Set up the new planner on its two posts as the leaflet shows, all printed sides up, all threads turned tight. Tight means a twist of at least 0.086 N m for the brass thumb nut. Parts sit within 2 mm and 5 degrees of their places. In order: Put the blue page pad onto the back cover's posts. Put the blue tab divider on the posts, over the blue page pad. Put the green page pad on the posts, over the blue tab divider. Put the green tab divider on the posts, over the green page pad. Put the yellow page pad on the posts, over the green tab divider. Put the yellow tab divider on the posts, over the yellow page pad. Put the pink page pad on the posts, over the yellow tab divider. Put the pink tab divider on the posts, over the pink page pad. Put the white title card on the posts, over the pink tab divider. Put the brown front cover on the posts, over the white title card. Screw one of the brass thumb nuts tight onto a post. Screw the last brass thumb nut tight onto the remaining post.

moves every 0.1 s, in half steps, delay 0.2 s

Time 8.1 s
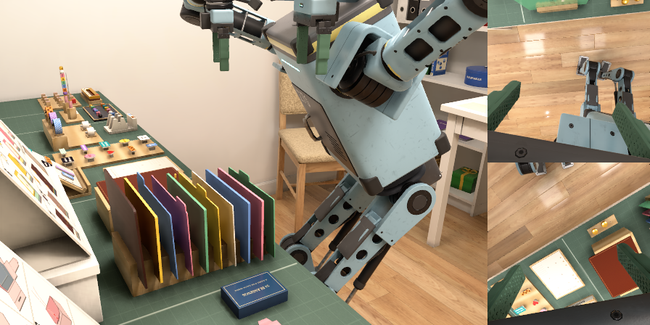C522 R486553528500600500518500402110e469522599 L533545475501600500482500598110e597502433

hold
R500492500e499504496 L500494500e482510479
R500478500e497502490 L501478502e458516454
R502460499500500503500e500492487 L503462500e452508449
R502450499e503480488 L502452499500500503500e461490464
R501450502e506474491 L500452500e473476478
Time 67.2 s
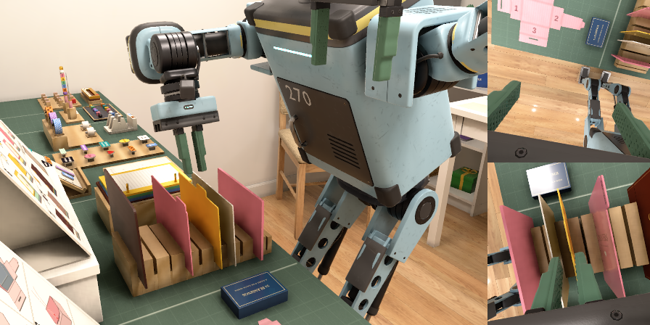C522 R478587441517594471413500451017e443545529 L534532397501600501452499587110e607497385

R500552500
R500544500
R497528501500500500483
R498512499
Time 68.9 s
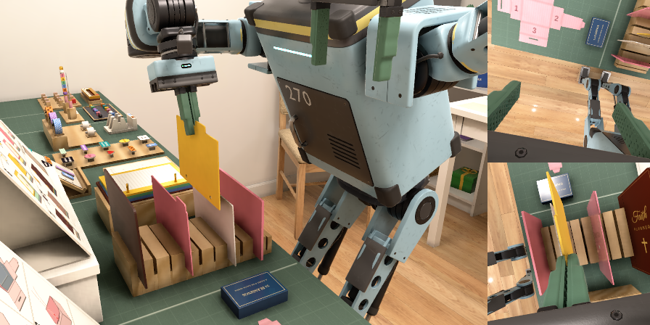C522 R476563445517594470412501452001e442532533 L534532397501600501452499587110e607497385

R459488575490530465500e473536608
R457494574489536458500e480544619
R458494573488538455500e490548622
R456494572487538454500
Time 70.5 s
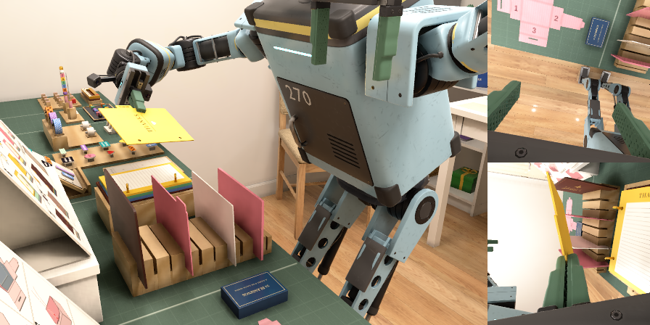C522 R442579498531527409466593516001e460562617 L534532397501600501452499587110e607497385

R496568498493520476500
R496552498496512486500
R498530499498506495500
R500516500
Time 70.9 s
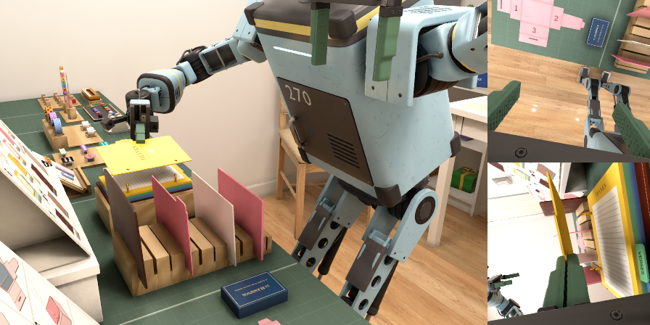C522 R441596497517515402492599513001e465571617 L534532397501600501452499587110e607497385

hold
hold
hold
hold
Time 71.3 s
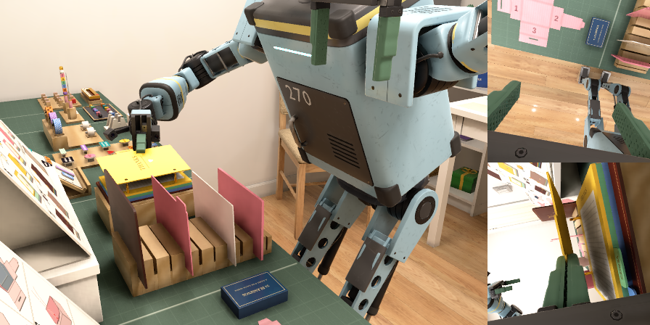C522 R441598497516515402493599514001e466572617 L534532397501600501452499587110e607497385

R500502500
R501504498
R501504498
R500506500
R500508500
R500508500
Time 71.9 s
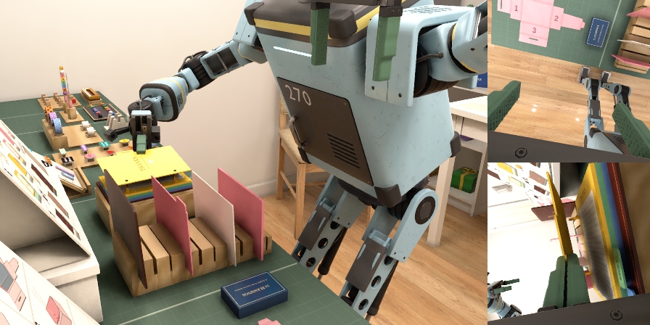C522 R441599497516515402492599514001e466572617 L534532397501600501452499587110e607497385

R500510500
R500512500
R500512500504500502500
R501510498507500504500
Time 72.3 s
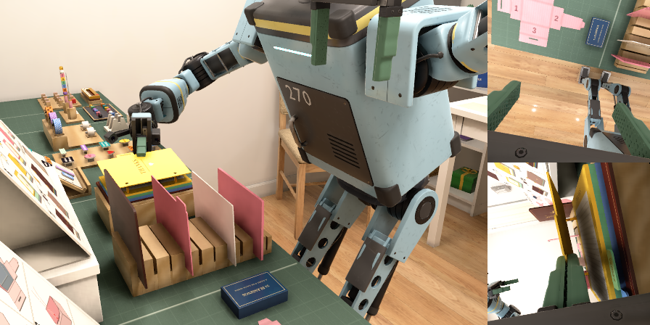C522 R441602497516515402493599514001e466574617 L534532397501600501452499587110e607497385

R501508498509500505500
hold
R500502500504500502500
hold
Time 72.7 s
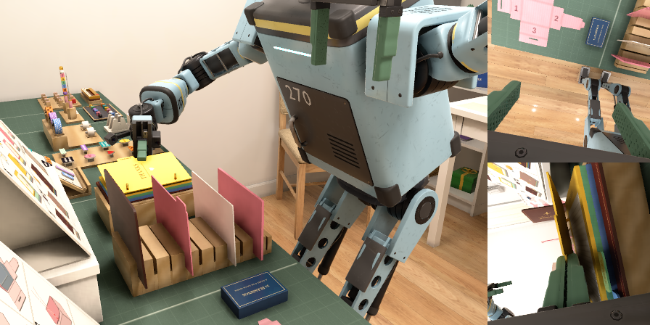C522 R441603497515520403490598518001e465572616 L534532397501600501452499587110e607497385

hold
hold
R500500500500500500512
hold
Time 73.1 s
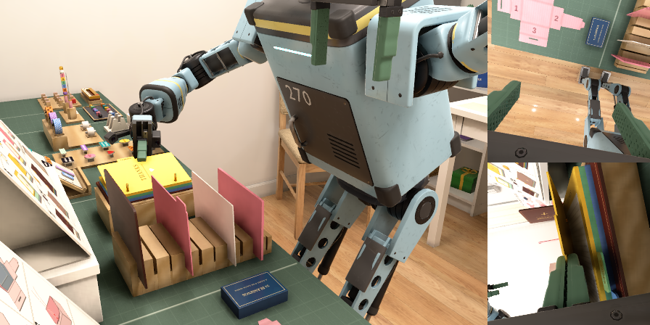C522 R441603497515521403490598519001e465572616 L534532397501600501452499587110e607497385

hold
hold
R497500505
R493498512
R487496523
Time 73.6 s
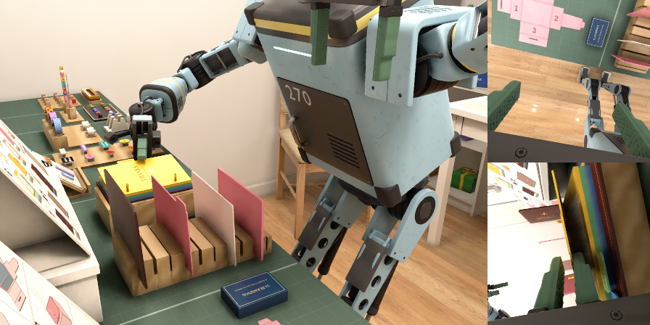C522 R441603497515521403489598519013e465572617 L534532397501600501452499587110e607497385

R482494533
R481494535500500500504
R487490525
R493480512501496503500
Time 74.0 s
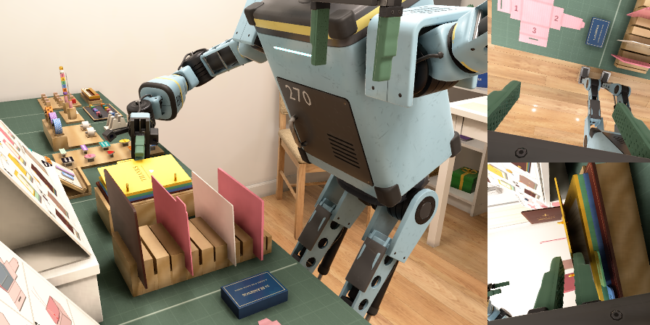C522 R437602503515521403489598519017e466569620 L534532397501600501452499587110e607497385

R500466504502492508500
R504448500505486516500
R506434501506476526500
R514430496510468535500
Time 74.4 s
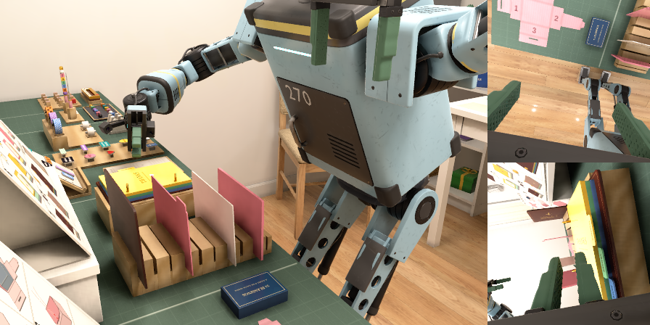C522 R437597505518523404485597520017e465564621 L534532397501600501452499587110e607497385

R524432486512462541500
R541438470513460543500
R557452454513460543500
R571470441513462543500
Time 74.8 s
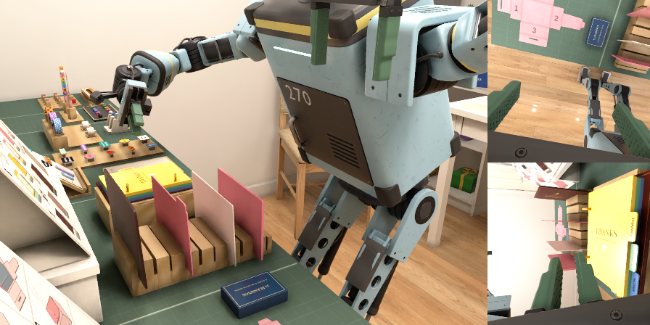C522 R442581502535539415450585518017e459560616 L534532397501600501452499587110e607497385

R580488430513462543500
R583500427513460543500e445502406
R583506427513460543500e445496392
R581508428511460542500e451492382
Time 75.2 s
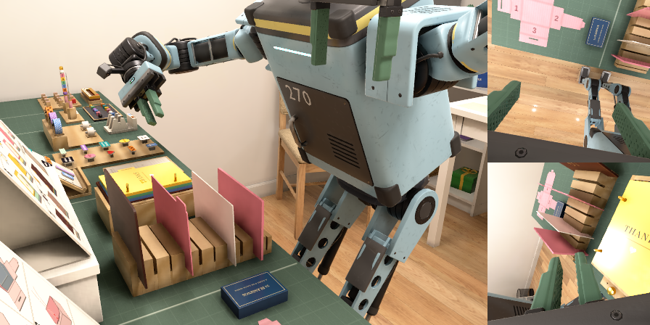C522 R456577489541556428425566509017e448561600 L534532397501600501452500587110e607496385

R579508427511462542500
R579506427513462543500
R580506425513462543500
R577508426513462543500
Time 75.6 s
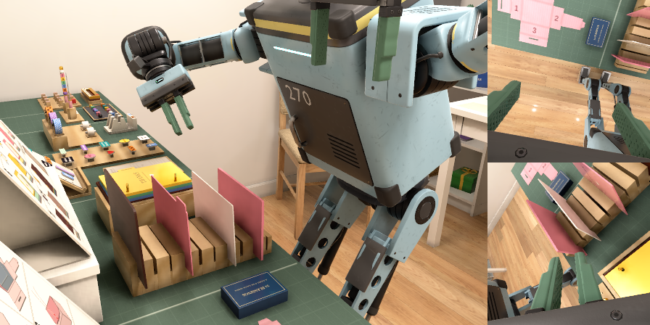C522 R475578472538577449408535485017e439557572 L534532397501600501452500587110e607496385

R573510429514462542500
R566516438511464538500
R552526451508470532500
R533532468506480522500
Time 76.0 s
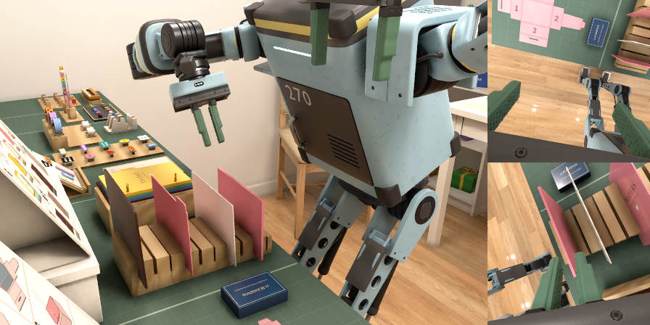C522 R490580458526590464408512464017e440549540 L534532397501600501452500587110e607496385

R519532483503490511500
R508526493500496504500
R501516498499498502500
R500508500
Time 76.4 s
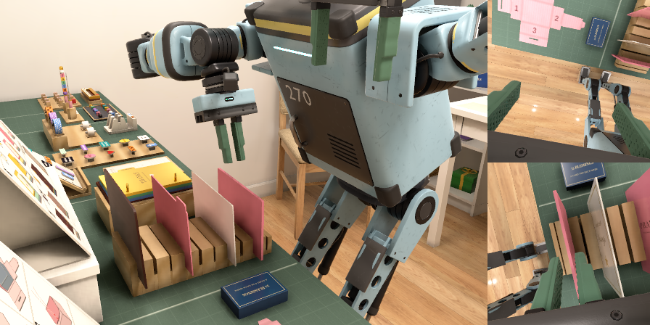C522 R496587452517594471412501452017e443549530 L534532397501600501452499587110e607497385

hold
hold
hold
R500508500
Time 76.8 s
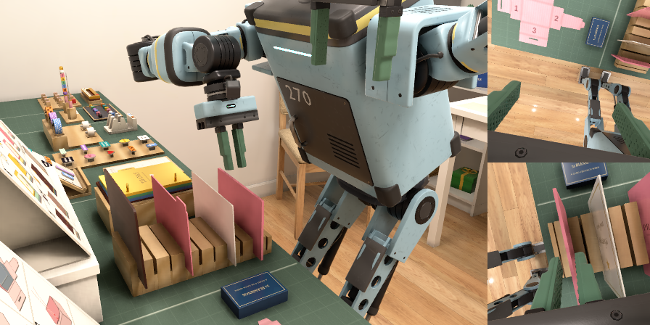C522 R496589452516594470413500452017e443549530 L534532397501600501452499587110e607497385

R500520500
R500538500e500514504
R500552500
R500544500
R500528500500500500483
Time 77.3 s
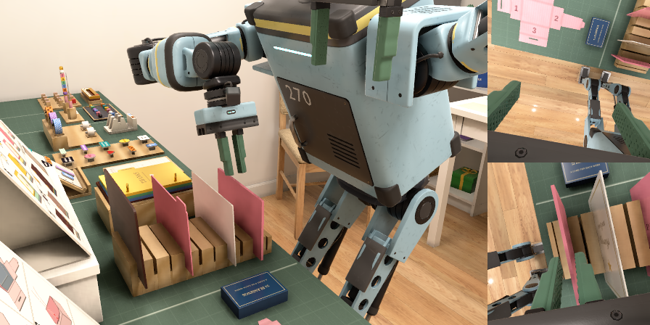C522 R496596452516594470413500452017e443552531 L534532397501600501452499587110e607497385

R500512500
hold
hold
R499500502
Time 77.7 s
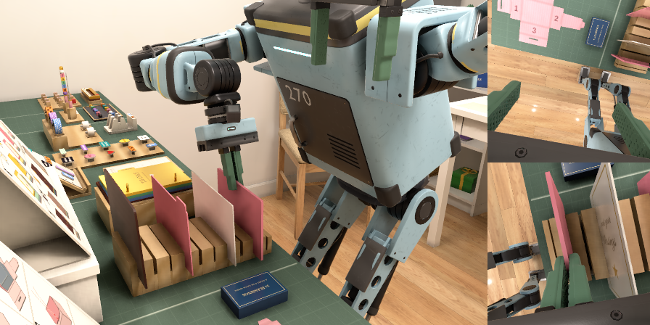C522 R496599452517594470413500451004e444555531 L534532397501600501452499587110e607497385

R499490502
R500472500
R501436498
R500404500
